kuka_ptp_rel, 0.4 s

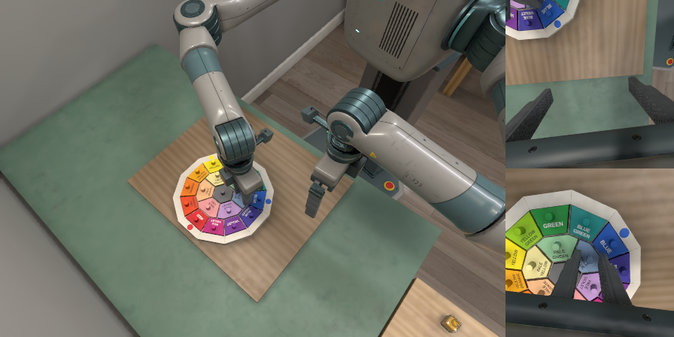R joints 84 8 -91 83 -96 87 -101, 619 51 40, 0 0 -100, 7 100 0, 30. L joints 88 46 -79 126 94 -98 5, 487 207 157, 0 0 -100, -97 -26 0, 128. Torso joints 655. Base. Camera 796 368 808, -28 -41 -87, -80 61 -3

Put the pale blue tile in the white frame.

R: PTP_REL {A1 1.67, A2 0.26, A3 1.00, A4 0.60, A5 1.46, A6 1.44, A7 0.18}
